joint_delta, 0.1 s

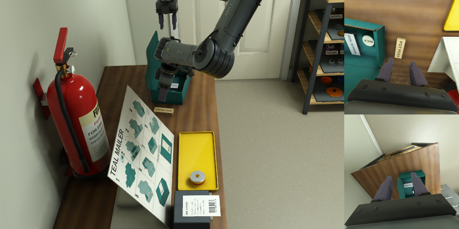R joints 7 -11 19 96 -44 -103 -64, 450 -237 220, 0 7 -100, -100 1 0, 50. L joints 25 33 -64 90 -45 -55 103, 405 149 112, 25 -1 -97, 4 100 0, 45. Torso joints 762. Base. Camera 99 1301 1025, 18 -74 -65, -98 -18 -7

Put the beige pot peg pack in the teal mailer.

R500500501501500499499500 L502487480467541513473500 B500500500
